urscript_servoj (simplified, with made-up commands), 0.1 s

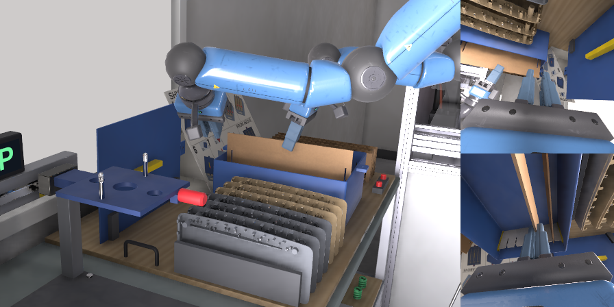R joints -44 34 61 -8 -79 25, 548 186 188, 30 9 -95, -32 95 -1, 2. L joints 39 35 62 45 -104 -94, 584 425 258, 31 -63 -71, 90 44 0, 16. Torso joints 825. Base. Camera -178 1218 549, 64 -71 -30, -74 -67 3
right: servoj([-0.7596, 0.5976, 1.0584, -0.1428, -1.3735, 0.4418])
right: rq_move(250)
left: servoj([0.6781, 0.6112, 1.0884, 0.7875, -1.8196, -1.6426])
left: rq_move(213)
set_torso([0.825])
set_base([0.000, 0.000, 0.0000])

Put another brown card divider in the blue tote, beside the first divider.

right: servoj([-0.7592, 0.6061, 0.9376, -0.1466, -1.2599, 0.4579])
right: rq_move(255)
left: servoj([0.6783, 0.6116, 1.0871, 0.7876, -1.8193, -1.6431])
set_base([0.000, 0.000, 0.0004])
